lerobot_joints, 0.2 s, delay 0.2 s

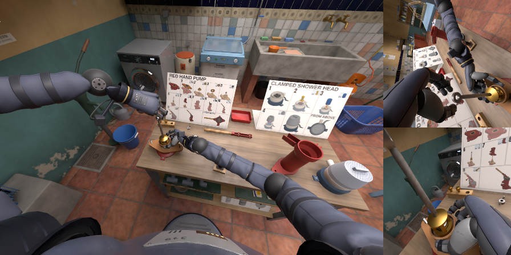R joints 37 13 -69 87 25 -29 82, 500 174 74, -12 81 -57, 99 15 0, 37, tips 15 12 124, 15 81 125, 6 45 62, -10 43 56, -22 42 51. L joints 117 64 -120 117 117 -38 -69, 496 182 273, 48 -6 -88, 15 99 1, 25, tips 15 -26 125, 24 -66 125, 6 -67 125, -10 -40 66, -21 -39 60. Torso joints 789. Base. Head 5 50. Camera 126 6 646, 64 5 -76, 8 -100 0
{"right_j1.pos": 37.3, "right_j2.pos": 12.8, "right_j3.pos": -68.7, "right_j4.pos": 86.9, "right_j5.pos": 25.4, "right_j6.pos": -28.9, "right_j7.pos": 82.5, "right_grip.pos": 38, "right_thumb_x.pos": 14.5, "right_thumb_y.pos": 11.6, "right_thumb_z.pos": 124.1, "right_index_x.pos": 14.8, "right_index_y.pos": 81.0, "right_index_z.pos": 125.4, "right_middle_x.pos": 6.1, "right_middle_y.pos": 45.4, "right_middle_z.pos": 62.4, "right_ring_x.pos": -10.1, "right_ring_y.pos": 43.1, "right_ring_z.pos": 55.6, "right_little_x.pos": -22.0, "right_little_y.pos": 41.9, "right_little_z.pos": 50.7, "left_j1.pos": 117.1, "left_j2.pos": 63.8, "left_j3.pos": -120.2, "left_j4.pos": 116.9, "left_j5.pos": 116.7, "left_j6.pos": -37.7, "left_j7.pos": -69.4, "left_grip.pos": 26, "left_thumb_x.pos": 15.2, "left_thumb_y.pos": -26.5, "left_thumb_z.pos": 124.7, "left_index_x.pos": 23.9, "left_index_y.pos": -66.3, "left_index_z.pos": 125.3, "left_middle_x.pos": 6.3, "left_middle_y.pos": -66.9, "left_middle_z.pos": 125.3, "left_ring_x.pos": -9.5, "left_ring_y.pos": -40.1, "left_ring_z.pos": 66.0, "left_little_x.pos": -21.0, "left_little_y.pos": -38.8, "left_little_z.pos": 59.8, "t1.pos": 789.2, "forward.pos": 0.0, "left.pos": 0.0, "turn_left.pos": 0.0, "pan.pos": 4.6, "tilt.pos": 49.9}

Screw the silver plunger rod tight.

{"right_j1.pos": 37.2, "right_j2.pos": 12.7, "right_j3.pos": -68.7, "right_j4.pos": 86.5, "right_j5.pos": 25.3, "right_j6.pos": -28.8, "right_j7.pos": 82.4, "right_grip.pos": 22, "right_thumb_x.pos": 15.8, "right_thumb_y.pos": 48.6, "right_thumb_z.pos": 115.0, "right_index_x.pos": 19.4, "right_index_y.pos": 45.3, "right_index_z.pos": 115.6, "right_middle_x.pos": 6.2, "right_middle_y.pos": 45.4, "right_middle_z.pos": 62.3, "right_ring_x.pos": -10.2, "right_ring_y.pos": 43.4, "right_ring_z.pos": 55.5, "right_little_x.pos": -21.6, "right_little_y.pos": 41.9, "right_little_z.pos": 50.7, "left_j1.pos": 118.9, "left_j2.pos": 64.3, "left_j3.pos": -123.2, "left_j4.pos": 129.0, "left_j5.pos": 68.7, "left_j6.pos": -33.2, "left_j7.pos": -12.9, "left_grip.pos": 26, "left_thumb_x.pos": 15.4, "left_thumb_y.pos": -25.9, "left_thumb_z.pos": 124.7, "left_index_x.pos": 23.9, "left_index_y.pos": -66.2, "left_index_z.pos": 125.3, "left_middle_x.pos": 6.3, "left_middle_y.pos": -66.9, "left_middle_z.pos": 125.3, "left_ring_x.pos": -9.6, "left_ring_y.pos": -40.2, "left_ring_z.pos": 65.3, "left_little_x.pos": -20.8, "left_little_y.pos": -38.7, "left_little_z.pos": 59.9, "t1.pos": 789.1, "forward.pos": 0.0, "left.pos": 0.0, "turn_left.pos": 0.0, "pan.pos": 4.7, "tilt.pos": 49.9}
